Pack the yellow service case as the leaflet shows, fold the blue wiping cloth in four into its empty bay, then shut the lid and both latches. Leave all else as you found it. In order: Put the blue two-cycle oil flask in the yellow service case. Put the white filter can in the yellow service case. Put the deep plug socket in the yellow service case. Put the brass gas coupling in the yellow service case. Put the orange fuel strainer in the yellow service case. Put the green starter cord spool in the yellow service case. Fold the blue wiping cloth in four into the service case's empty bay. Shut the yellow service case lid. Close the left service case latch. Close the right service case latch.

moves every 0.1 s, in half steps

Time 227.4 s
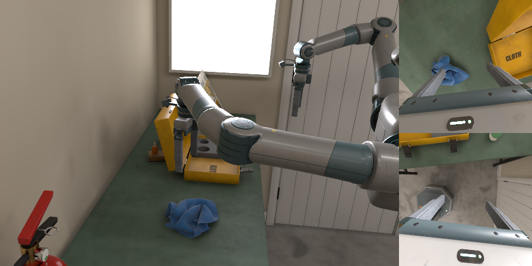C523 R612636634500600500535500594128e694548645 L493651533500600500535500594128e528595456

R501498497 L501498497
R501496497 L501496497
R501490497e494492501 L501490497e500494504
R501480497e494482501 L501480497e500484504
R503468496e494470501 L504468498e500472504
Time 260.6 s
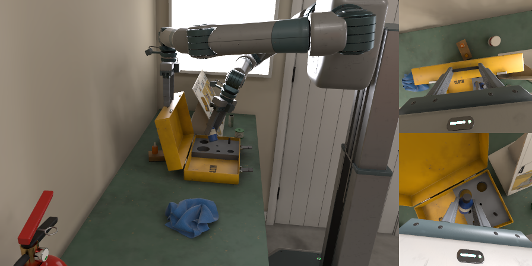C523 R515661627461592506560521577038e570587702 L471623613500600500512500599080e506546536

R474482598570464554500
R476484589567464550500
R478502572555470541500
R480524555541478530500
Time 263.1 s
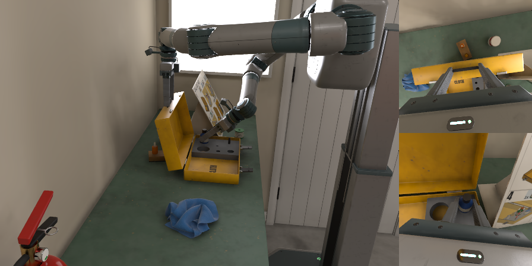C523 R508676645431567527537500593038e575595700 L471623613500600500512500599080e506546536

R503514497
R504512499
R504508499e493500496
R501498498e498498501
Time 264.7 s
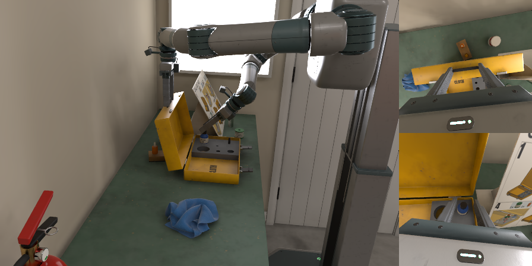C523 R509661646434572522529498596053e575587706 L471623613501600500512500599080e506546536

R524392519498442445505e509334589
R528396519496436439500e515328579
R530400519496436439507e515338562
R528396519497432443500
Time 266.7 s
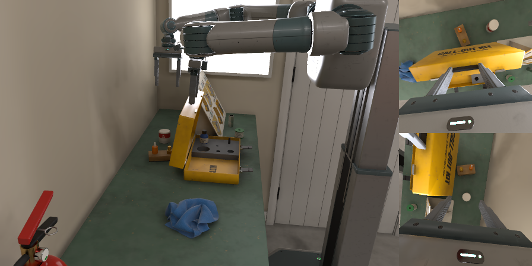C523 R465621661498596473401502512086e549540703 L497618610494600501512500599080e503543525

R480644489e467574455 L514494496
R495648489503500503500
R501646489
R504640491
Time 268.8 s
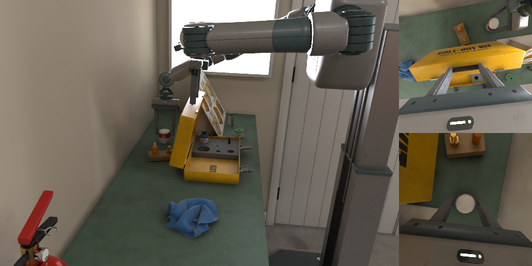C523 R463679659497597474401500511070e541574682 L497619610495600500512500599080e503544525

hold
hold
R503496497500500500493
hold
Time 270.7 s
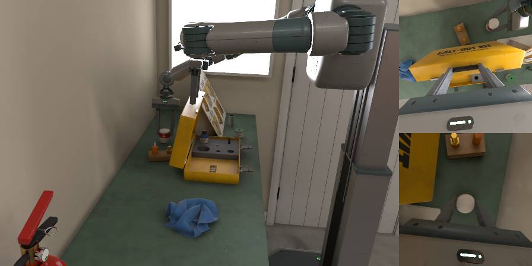C523 R463678659497597474401500511055e541574683 L497619610495600500512500599080e503544525

R502396501e505438542
R505372503e505422548
R505358505
R505352505500500500500
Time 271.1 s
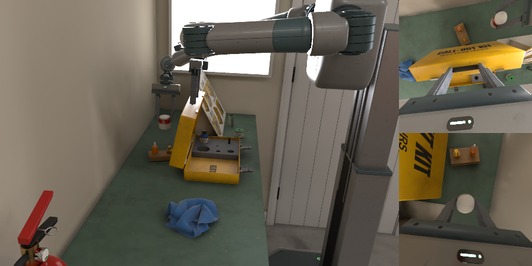C523 R463658660497597474401500511055e543562692 L498619610495600500512500599080e503544525

R505350505
R505350505e508424531
R505350505e507422525
R505350505e501424518
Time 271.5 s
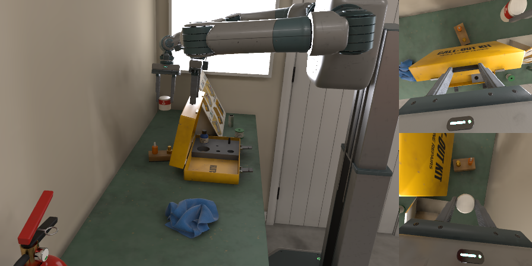C523 R463635661496597474401499511055e546549699 L497619610495600500512500599080e503543525

R507350504e507428517
R511352503e506432515
R533360499500502500500e519432526
R559376495500506500500e539440539 L498494499
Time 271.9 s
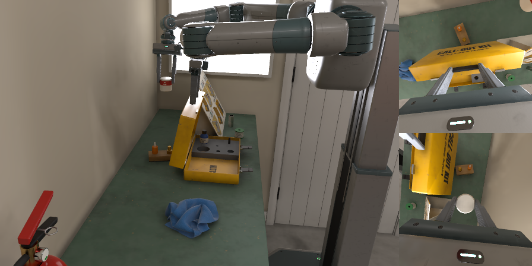C523 R465612662496597474401499512055e549537703 L497619610495600500512500599080e503544525

R594406487500510500500 L463494502499500498500
R620440483499516498500 L425498507499500496500
R637470478499518498500 L393504510499500496500
R643488476499518498500 L381512511499500496500
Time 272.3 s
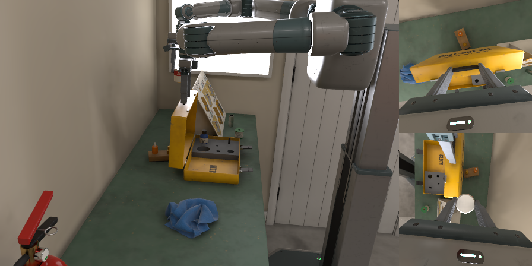C523 R483602659494597475402499520055e561531714 L486619612498600500512500599080e503544527

R644496474499518498500e594500558 L389520511499500498500
R646500472499518498500e593500552 L409522508499500498500
R644508466498518499500e589502545 L441516503
R638522459498522499500e573508532
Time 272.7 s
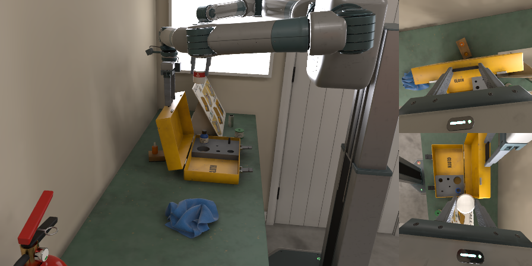C523 R506603656491597476405499530055e577530723 L472623613501600500512500599080e505546535

R612550445498540499500
R579576433499558498500
R540598425499570498500
R512610420498574499500
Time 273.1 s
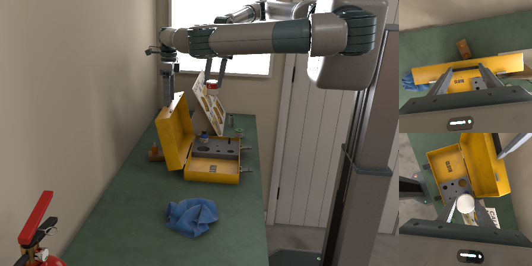C523 R517618644484597481422499562055e579537724 L471623613501600500512500599080e506546536

R497616420498574499500
R491618420498574501500
R491618420498572501500
R489618420499572502500
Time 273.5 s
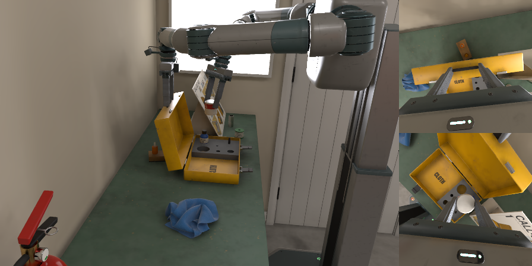C523 R516635634478597487448500585055e568546717 L471623613501600500512500599080e506546536

R487620427501570502500e422604424
R481622435501564502500e430604417
R474620455500546500500
R469616475
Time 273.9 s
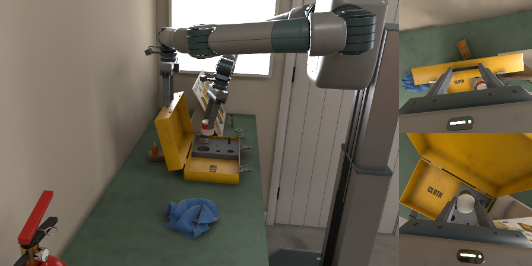C523 R512655624475597495478499598055e556563705 L471623613501600500512500599080e506546536

R475604490
R485588498
R496558499
hold
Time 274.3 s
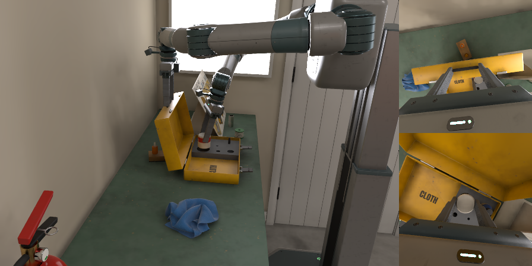C523 R509669624475597495480500598055e556572700 L471623613501600500512500599080e506546536

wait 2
R501498498
hold
R499500498
R498502499
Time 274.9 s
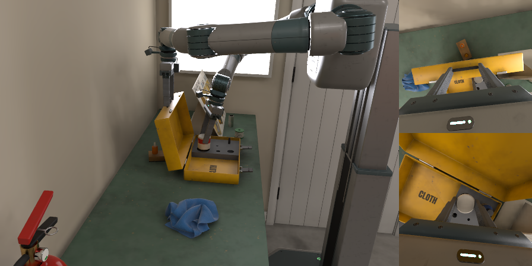C523 R509669624475597495480500598055e556573700 L471623613501600500512500599080e506546536

R498506499
R499510498
R501512498
R501512498e497504495
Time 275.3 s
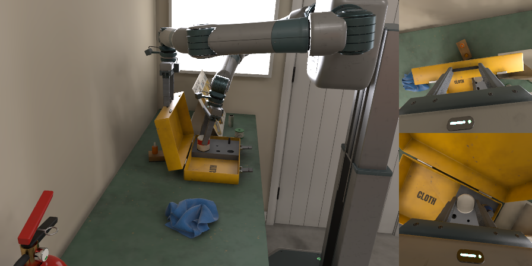C523 R508671624475597495480500598055e556574699 L471623613501600500512500599080e506546536

R501512498e497504495
R501512498e497504495
R501512498e498506494
R501512498e499506496
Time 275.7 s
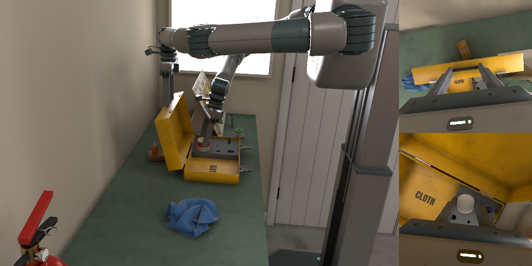C523 R508674624475597495480500598055e556575699 L471623613501600500512500599080e506546536

R501512498e499506496
R501512498
R502512499
R504512499
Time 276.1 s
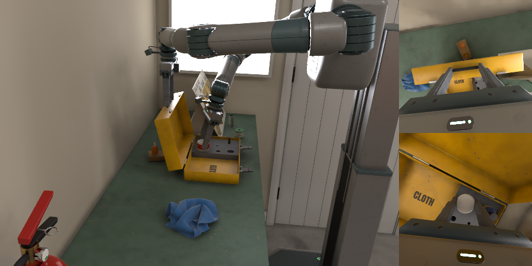C523 R508676624475597495480500598055e556576698 L471623613501600500512500599080e506546536

R504512499
R503510497
R503506497
R501496498
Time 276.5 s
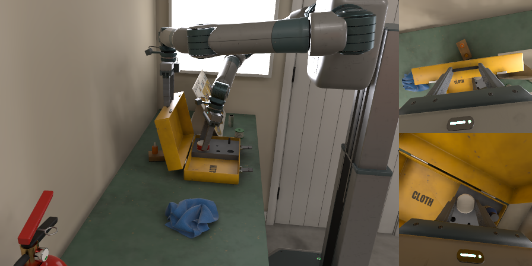C523 R508678624475597495480500598055e556577698 L471623613500600500512500599080e506546536

hold
hold
hold
L503494497
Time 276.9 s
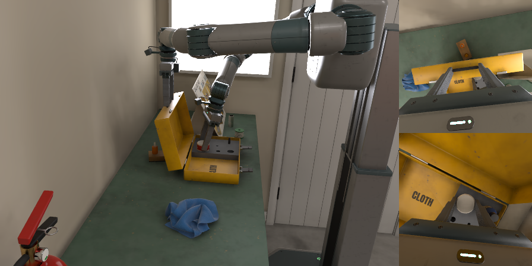C523 R508678624475597495480500598055e556577698 L471623613501600500512500599080e506546536

hold
R503498497501500502510 L503496497500500500518
R504498499501500502507
R504486499 L505488497
